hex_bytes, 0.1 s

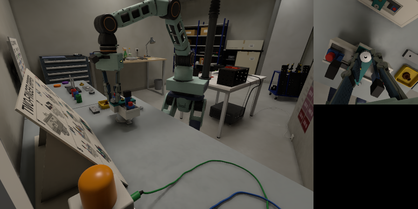R -189 219 610, 0 100 0, -99 0 15, 25. Base. Camera 349, 0 38 92, 100 -1 0

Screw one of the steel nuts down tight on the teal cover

806800806800800800B77800800800
